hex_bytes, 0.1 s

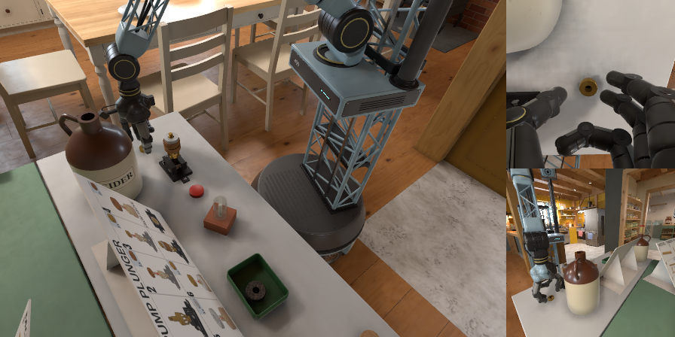R -325 721 810, 1 100 0, -55 0 83, 48, tips 0 -47 176, 30 30 178, 0 24 178, -30 -25 119. Camera 767, 5 72 69, 100 -7 0

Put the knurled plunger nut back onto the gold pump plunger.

80180184D800800800AF8800800800800800800800800800800800800
